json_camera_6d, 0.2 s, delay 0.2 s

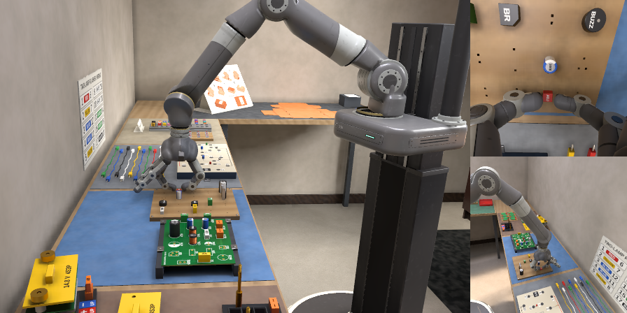R -178 105 1400, -6 96 29, -99 -2 -13, 14, tips 0 -20 158, 30 125 157, 0 17 160, -30 125 157. Base. Camera 518, 3 -96 -29
{"arm": {"position": [-0.178, 0.105, 1.400], "rotation": [0.116, 0.292, -0.949, -0.992, -0.021, -0.128], "gripper": 0.014, "thumb": [0.000, -0.020, 0.158], "index": [0.030, 0.125, 0.157], "middle": [0.000, 0.017, 0.160], "ring": [-0.030, 0.125, 0.157]}, "base": [0.000, 0.000, 0.000]}

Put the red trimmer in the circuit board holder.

{"arm": {"position": [-0.179, 0.104, 1.399], "rotation": [0.116, 0.294, -0.949, -0.991, -0.024, -0.129], "gripper": 0.007, "thumb": [0.000, -0.016, 0.158], "index": [0.030, 0.124, 0.157], "middle": [0.000, 0.013, 0.160], "ring": [-0.030, 0.124, 0.157]}, "base": [0.000, 0.000, 0.000]}
